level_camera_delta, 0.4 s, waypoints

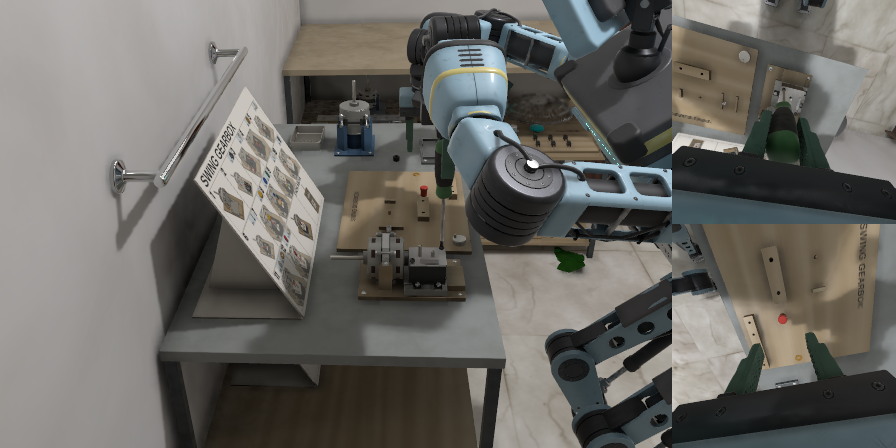R 168 595 1319, -1 100 0, -100 -1 7, 53. L 165 494 1013, 0 100 -1, -6 -1 -100, 31. Base. Camera 721, -2 51 86, 100 3 0

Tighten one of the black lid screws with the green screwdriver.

R499500500 L500495500500487500469 B500500500
